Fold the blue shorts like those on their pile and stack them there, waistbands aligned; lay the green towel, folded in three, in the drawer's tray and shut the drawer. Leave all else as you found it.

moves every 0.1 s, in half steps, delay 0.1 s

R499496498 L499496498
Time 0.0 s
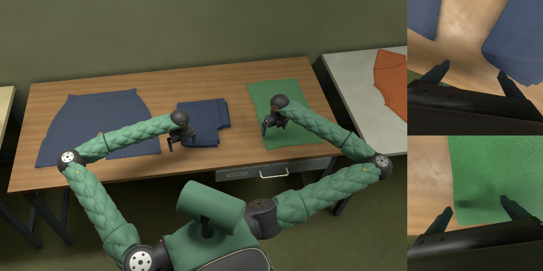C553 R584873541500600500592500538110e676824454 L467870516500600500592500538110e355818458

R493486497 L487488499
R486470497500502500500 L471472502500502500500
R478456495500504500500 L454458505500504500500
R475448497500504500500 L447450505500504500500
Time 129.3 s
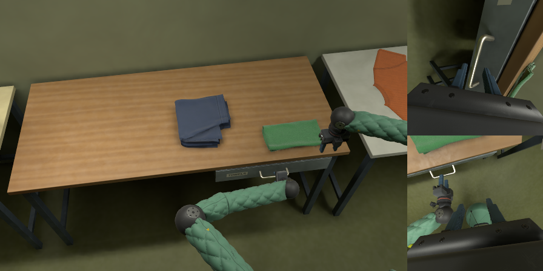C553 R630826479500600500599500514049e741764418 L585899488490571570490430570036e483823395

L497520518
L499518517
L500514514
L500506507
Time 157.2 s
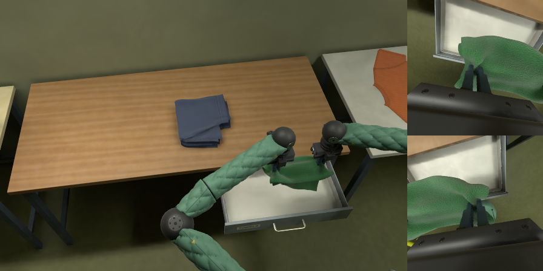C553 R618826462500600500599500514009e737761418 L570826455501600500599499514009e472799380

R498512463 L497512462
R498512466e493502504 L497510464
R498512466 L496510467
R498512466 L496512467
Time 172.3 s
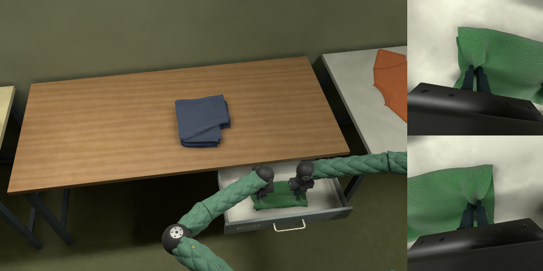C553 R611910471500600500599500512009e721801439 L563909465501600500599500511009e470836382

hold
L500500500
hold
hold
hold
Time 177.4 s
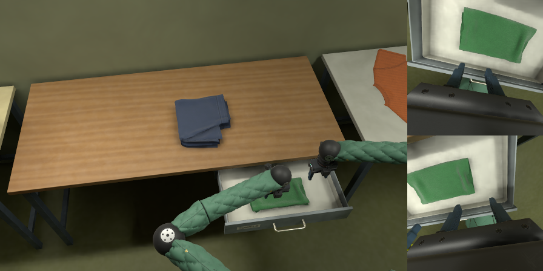C553 R625861466500600500599500515074e742777425 L571868445498599513599500515047e464818374

R546476495e532504487 L536506456515500502500
R547478496e534504486 L537508458515500502500
R548478498500502500500e534506486 L537510461514500503500
R548478498e533506484 L536512463515502502500
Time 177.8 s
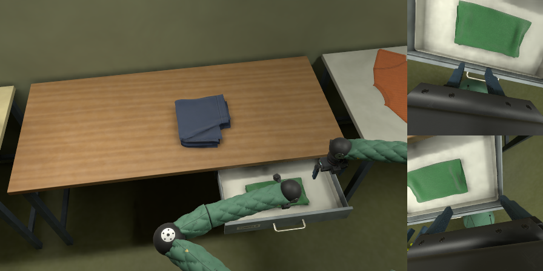C553 R635856465500600500599500515109e751775420 L579870436497597524599500515047e464818375

R548480498e533508484 L534512467515502502500
R548482498e534508483 L536520468518500503500
R550482497e533510484 L537530469520500502500
R548484498e530510484 L537540472520500502500
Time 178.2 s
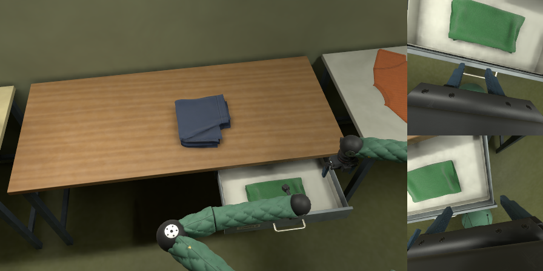C553 R643853465500600500599500514109e759776415 L585873430495594533599500514047e467819379

R547484499e528510485 L532544475518500503500
R545486500e526510486 L526546481518500503500
R543486501e525510487 L519542488518500503500
R539490499e521512489 L510542496515500502500
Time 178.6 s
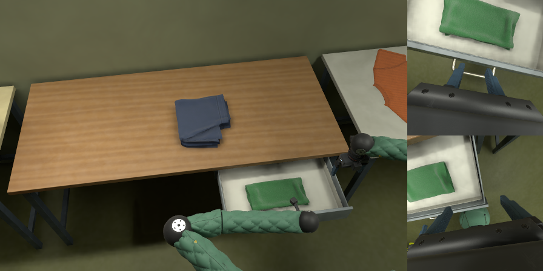C553 R654850465500600500599500514109e767777410 L593883424493588547599500514047e472824385

R538490500e520512490 L506540501513500501500
R533492500e516510492 L500538507510500501500
R529492501e515510493 L496534509507500500500
R518494498e504508500 L496522505
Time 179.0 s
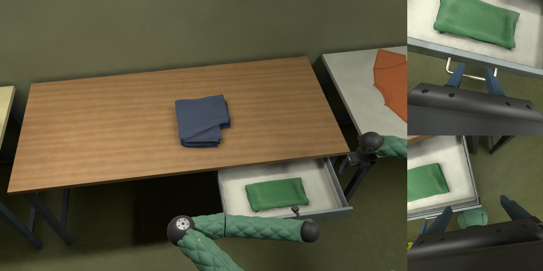C553 R662849466500600500599500514109e773778406 L594891425492583556599500514047e474830387

hold
hold
R499496498
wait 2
R497496499 L497498499
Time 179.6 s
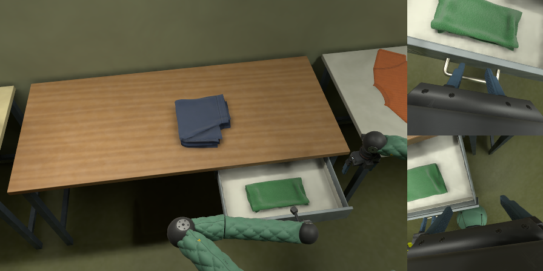C553 R665848466500600500599500514109e775778405 L594894426492582557599500514047e474832387

hold
R496496498
hold
hold
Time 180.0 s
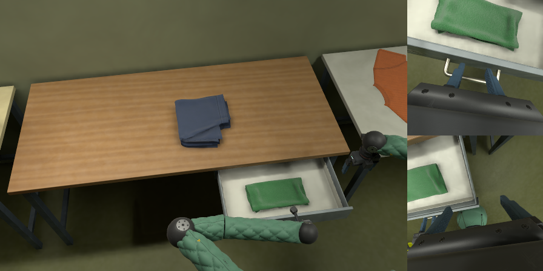C553 R664848466500600500599500514109e775778405 L594894426492582557599500514047e474832387

hold
R499498498 L498498504501500502500
L496500509
L497498514
L497498514500502500500
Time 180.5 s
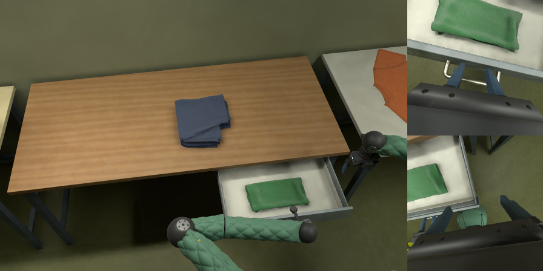C553 R664848466500600500599500514109e774778405 L593895427491582557599500514047e474832387

L497496518
L494496525
L494498532
L494498539
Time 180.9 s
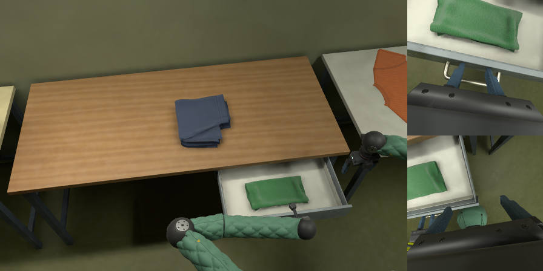C553 R664848466500600500599500514109e774778405 L593895430492582557599501513047e474832386

L494498546
L492496552
L490496556
L491496560
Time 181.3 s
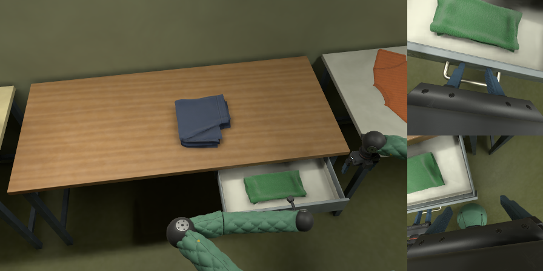C553 R664848466500600500599500514109e774778405 L592895440492582557599501513047e474832387

L489496566
L489496566
L489496568e508494509
L488496571
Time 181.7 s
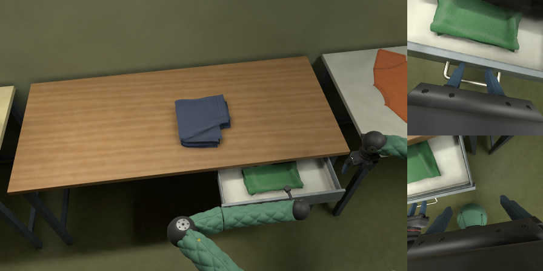C553 R664848466500600500599500514109e774778405 L590895451492582556599501513047e474831387

L489496568
L489496568
L489496568
L489496566
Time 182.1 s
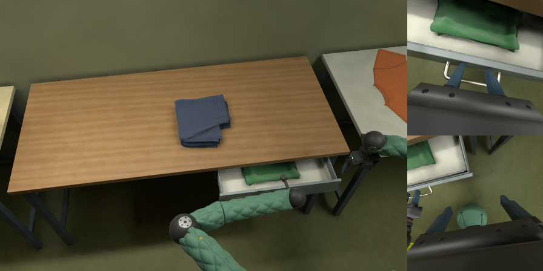C553 R664848466500600500599500514109e774778405 L588895465492582556599501513047e476830389

L489496566
L490496563
L491496560
L492496555
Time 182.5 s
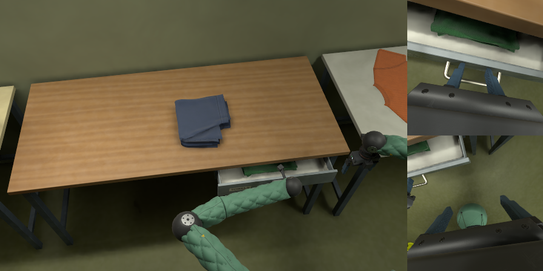C553 R664848466500600500599500514109e774778405 L586895480492582556599501513047e479830392

L491496550
L491496546
L494496539
L493496535
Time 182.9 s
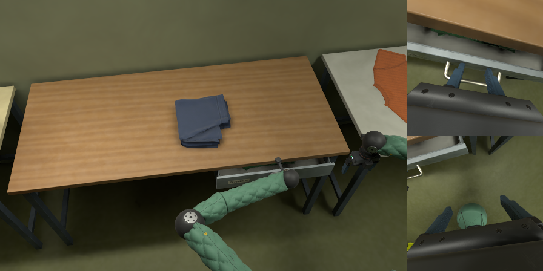C553 R664848466500600500599500514109e775778405 L584895490492582557599501513047e481830394

L495496527
L496496519
L496496509
hold
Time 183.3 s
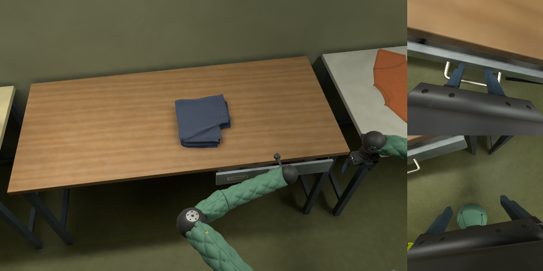C553 R664848466500600500599500514109e775778405 L584895495492582557599501513047e483830396

L498496501
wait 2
L498496504
L497496507
L496496509
L498496508e510502508
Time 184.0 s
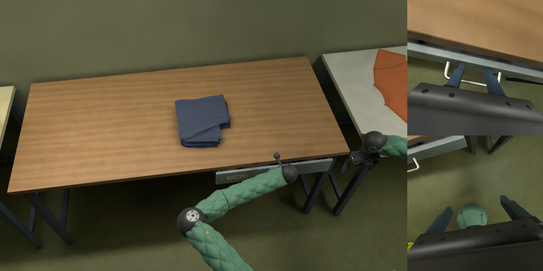C553 R664848466500600500599500514109e775778405 L584895495492582557599501513047e483830396

L498496508e510502508
L497496507e510502508
L497496507
L496496509
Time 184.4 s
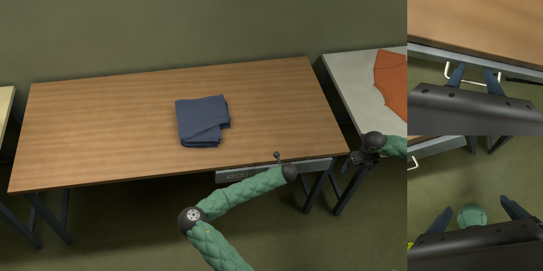C553 R664848466500600500599500514109e775778405 L584895497492582557599501513047e484829396

L496496509
L496496509
L497496507
L498496508
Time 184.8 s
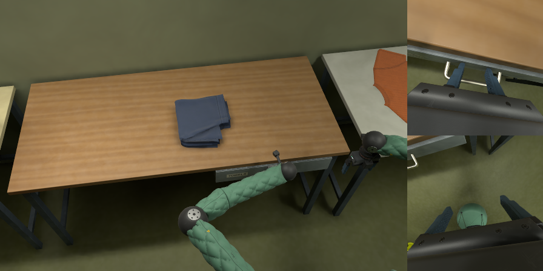C553 R664848466500600500599500514109e775778405 L583895499492582557599501513047e484829397

L498496508
L498496508
L496496509
L496496512
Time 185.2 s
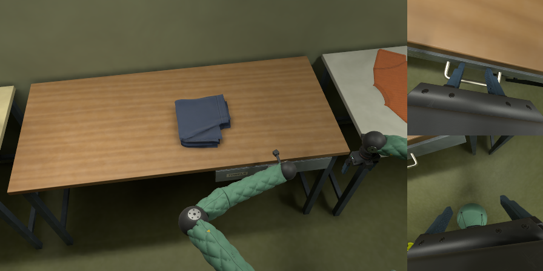C553 R664848466500600500599500514109e775778405 L583895499492582556599501513047e485829397

L496496517
L499498498
hold
hold
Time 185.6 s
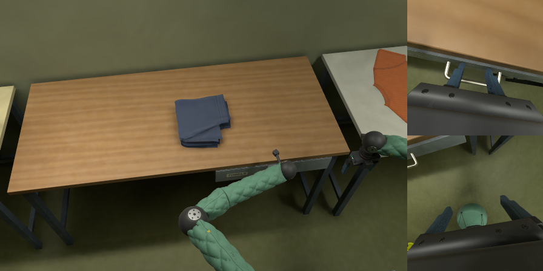C553 R664848466500600500599500514109e774778405 L583895499492582556599501513047e485829397

hold
L500494500
hold
L502490492
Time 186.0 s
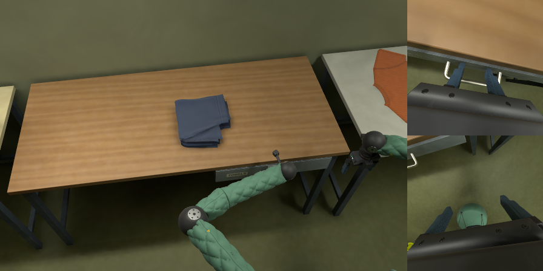C553 R664848466500600500599500514109e775778405 L583895499492582557599501513047e485830397

L504482476502498499500
L507474458
L504466450
L501462450496500498500
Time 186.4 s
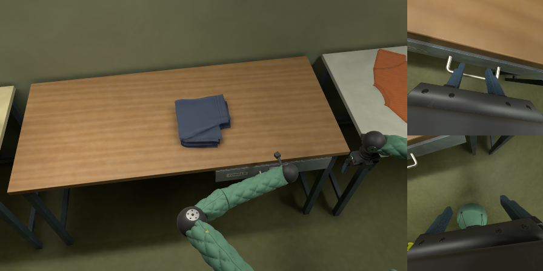C553 R664848466500600500599500514109e775778405 L584892494492582557599500514047e483828396

L500456451489500497500
L497450450485500498540
L495442447482500497540
L490438447479500497540
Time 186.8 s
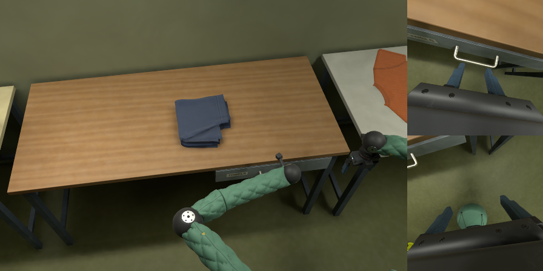C553 R664848466500600500599500514109e775778405 L584883484493586551599500514047e480824393

L486434447477500498540
L481436451477500498533
L477438455477500498500
L475444459476500496500
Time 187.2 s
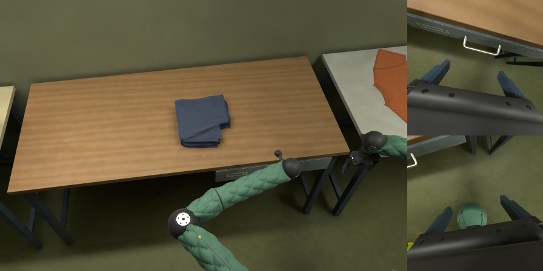C553 R664848466500600500599500514109e775778405 L581870473495593537599500514109e476817388

L471448461476498496500
L466454460475498497500e488480484
L464454461475500497500
L465456463476500496500
